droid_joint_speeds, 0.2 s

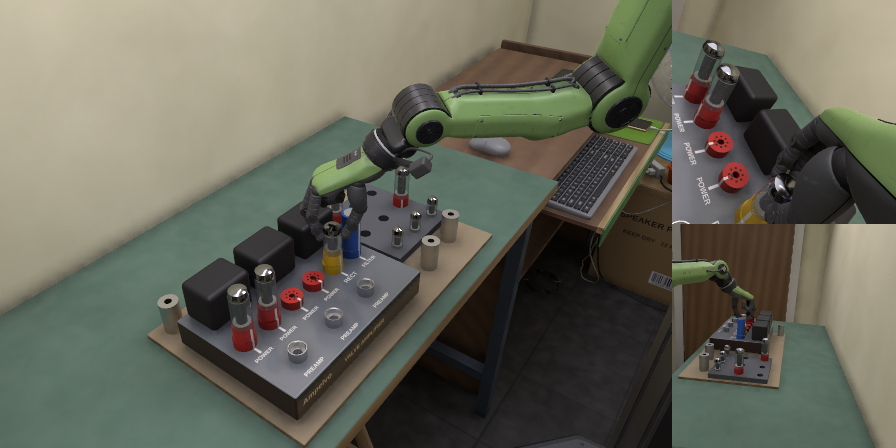R joints -2 12 98 -55 18, 496 -254 141, 10 -2 -100, 97 -23 10, 21, tips 15 28 124, 24 65 126, 6 64 125, -10 42 56. Torso joints 935. Base. Camera 635 435 653, -17 -80 -58, -98 21 -1

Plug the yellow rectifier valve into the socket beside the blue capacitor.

[0.00, 0.00, 0.01, 0.00, 0.00, 0.93, 0.000, 0.000, 0.000, 0.000, 0.000, 0.000, 0.000, 0.000, 0.000, 0.000, 0.000, 0.000, 0.000, 0.000, 0.000, 0.00]
